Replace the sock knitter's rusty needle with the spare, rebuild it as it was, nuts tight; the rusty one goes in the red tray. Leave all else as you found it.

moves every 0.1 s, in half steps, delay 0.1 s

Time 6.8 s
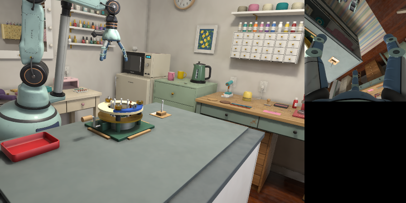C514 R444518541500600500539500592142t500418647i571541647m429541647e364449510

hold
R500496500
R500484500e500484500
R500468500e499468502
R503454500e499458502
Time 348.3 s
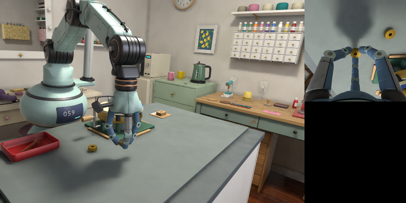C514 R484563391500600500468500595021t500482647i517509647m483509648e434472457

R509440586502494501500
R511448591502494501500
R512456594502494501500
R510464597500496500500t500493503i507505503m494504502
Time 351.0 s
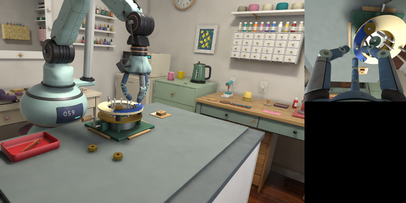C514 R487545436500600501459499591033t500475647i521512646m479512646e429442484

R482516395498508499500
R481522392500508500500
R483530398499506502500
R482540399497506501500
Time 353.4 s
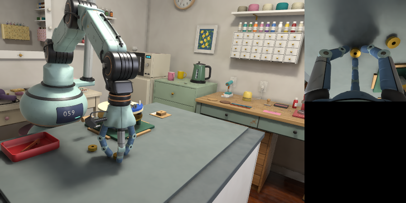C514 R480576390500600500471500596034t500475647i522513646m478513646e434477454

hold
Rt500508500i493496500m507496500
hold
hold
Rt500504500i496498500m504498500
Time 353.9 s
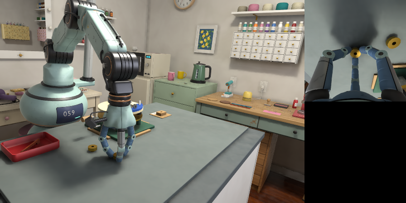C514 R480576390500600500471500596024t500481647i517510647m482510647e434477454

Rt500505498i494496499m506497499
Rt500507497i492495498m508496498
Rt500508496i491494496m510495496
Rt500509495i489493494m511494494
Rt500510495i488492493m513493493
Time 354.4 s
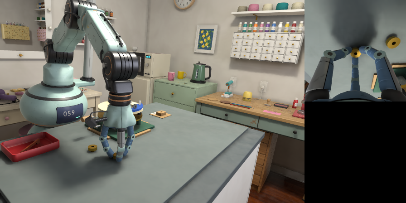C514 R480576390500600500471500596022t500482647i517510648m483510648e434477454

hold
hold
R500496500
R499486502
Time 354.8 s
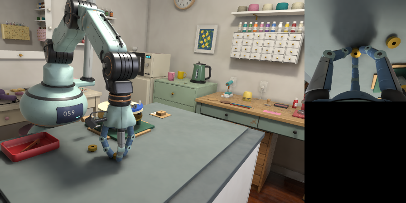C514 R480576390500600500471500596021t500482646i517510647m484509647e434477454

R502458505500498500500
R503430512500496500500
R506416529500496500500
R509414548500494500500
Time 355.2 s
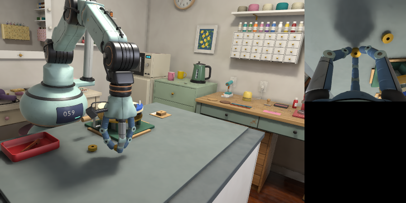C514 R480567391500600500470500595021t500482646i517510648m484510647e433472456

R511422567500494500500
R512434578502494501500
R515448586502494501500
R516458591500494500500
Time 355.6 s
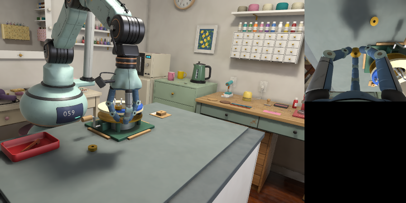C514 R483551405500600500466500594021t500482646i517510648m484510647e431457467

R517468593500494500500
R518474599502494501500
R518482601502494501500
R517488602502496501500
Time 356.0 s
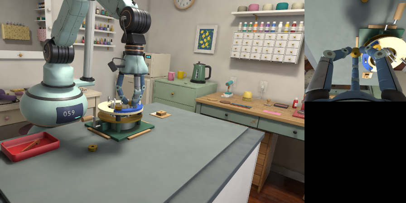C514 R486543425500600499461501592021t500482646i517510648m484510647e429445479

R517496602502496501500
R518504596502494501500
R515512582502494501500
R510516560502494501500
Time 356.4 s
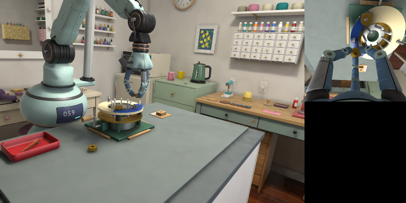C514 R489542447500600499458500591021t500482646i517510648m484510647e427438491

R505514533
R502508510
R500504500
hold
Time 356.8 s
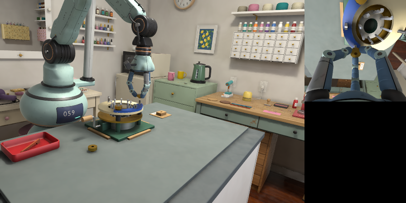C514 R491545455499600500455500589021t500482646i517510648m484510647e428437494

hold
R499504497
R499506497
R499508497
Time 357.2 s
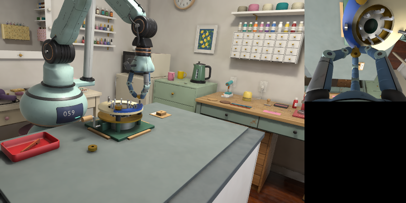C514 R491546455500600500455500589021t500482646i517510648m484510647e428438493

R500508500
R500510500
R500512500
R500508500
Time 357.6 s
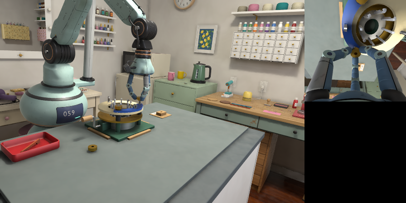C514 R491548455499600500455499589021t500482646i517510648m484510647e429438493

hold
hold
R500508500
R500516500
R500514500
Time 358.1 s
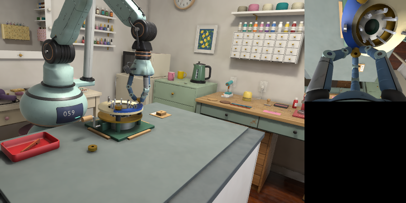C514 R491549455500600500455500589021t500482646i517510648m484510647e429439492

R500506500498506499500
R500502500498530499500
R500502500500556500500
R500502500501570498500
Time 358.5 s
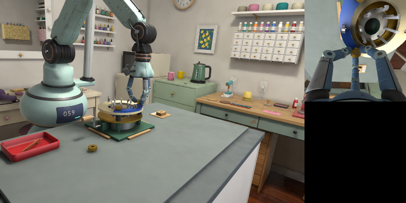C514 R491551455500600500464500593021t500482646i517509647m485510647e430439492

R500502500501574498500
R500502500500574500500
R500502500502572501500
R500502500500572500500
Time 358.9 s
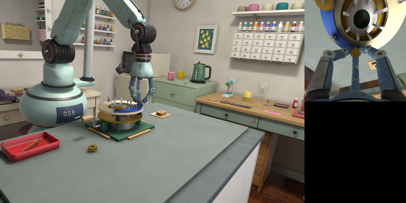C514 R491551455500600500517500599021t500482646i518509647m485510647e430439492

R500502500500572500500t500501500i496500499m500499500
R500502500500572500500t500502500i494500498m500498499
R500502500500568500500t500504500i491500498m501497499
R500502500500544500500t500506499i489499496m503495498
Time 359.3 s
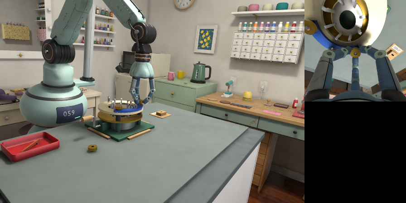C514 R491551455500600500565500576023t500481647i518509647m484510647e430439492

Rt500508498i488497496m505495498
Rt500509496i487495494m507495497
hold
Rt500501499i500498499m502500499
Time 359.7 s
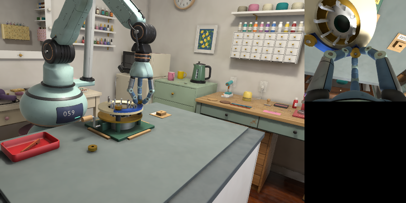C514 R490551455500600500579500562022t500482648i515511647m482508647e430439492

Rt500500501i500499500m501500500
Rt500499500i501501500m499500500
R502502501t500498500i502502500m497501500
R502500501t500497500i502502500m496502500
R500484500t500497500m498502500
R498468499m500501500
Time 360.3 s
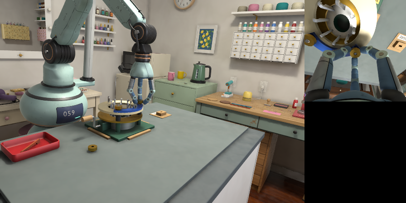C514 R491551455500600500578500562028t500479648i518512647m480510647e430439492

R498474499t500499499i500499500
R500490500t500501499m502500500
Ri499498499
Rm502500499
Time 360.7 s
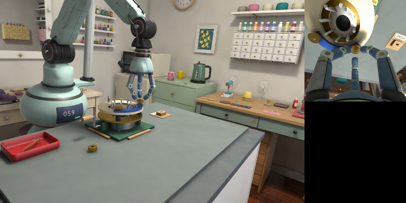C514 R490547455500600500578500562029t500477647i519512647m480511647e428438493

R500500500500492500500t500506499i495496499m506497499
R500500500500456500500
R500500500500416500500t500506500i496497500
R500500500500398500500t500505500i496498500m504498500
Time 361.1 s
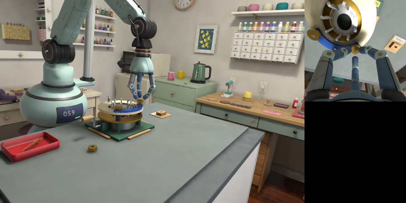C514 R490547455500600500569500573020t500482646i516509646m485509647e428438493

R500500500500402500500t500504499i495497498m505497498
R500500500500436500500t500513493i483490490m517490490
Rt500504499i495497498m505497498
Rt500508496i491495494m509495494
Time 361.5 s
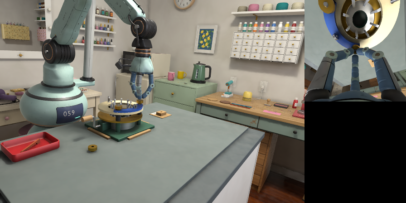C514 R491547455500600500511500599002t500490644i508504644m493504643e428438493

Rt500495502i505504503m495504503
Rt500495502i505503503m495503503
hold
Rt500499501m498501502
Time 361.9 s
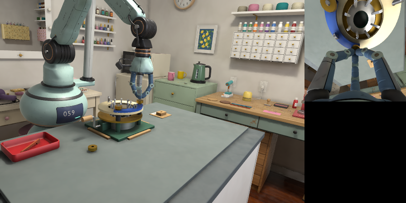C514 R490547455500600500510500600006t500488645i509505645m491505645e428438493

hold
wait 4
R500510500
R500518500500506500500
R500514500500544500500
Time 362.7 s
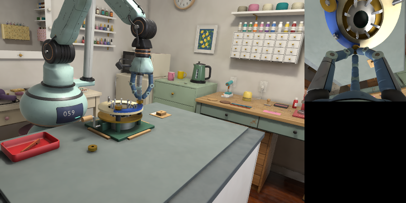C514 R490547455500600500510500599010t500487646i511506646m489506647e429438493

R498506499500586500500
R498506499500608500500i500501501
R498506499502612501500m498500501
R500506500502610501500
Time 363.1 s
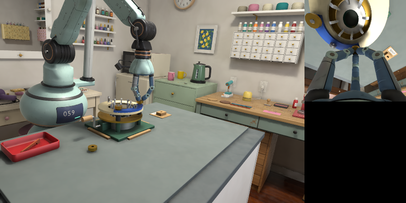C514 R491548455501600500559500581009t500487646i511505646m490507646e429438493

R500506500502614501500i500502501
R500506500500612500500m498500501
R500506500500610500500i500503501m497500501
R500506500502612501500
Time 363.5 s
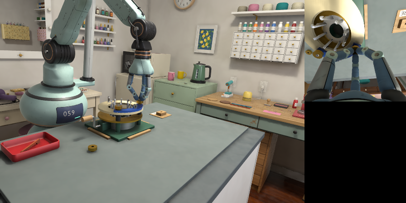C514 R490548455500600500599500513009t500487647i511505646m490507646e429438493

R500506500502614501500i501504502
R500506500502612501500
R500506500500612500500
R500506500500612500500i502505502m497500502
